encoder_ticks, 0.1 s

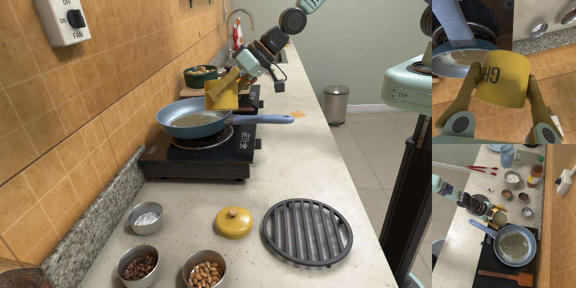R joints 38 40 95 3 -2 30, 448 -300 1094, 58 -45 -68, 81 44 39, 83. Torso joints 859. Camera 796 213 1310, -46 -74 -49, -82 57 -10
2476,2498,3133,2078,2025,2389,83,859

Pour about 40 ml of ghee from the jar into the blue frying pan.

2503,2558,3015,1998,2087,2557,70,859
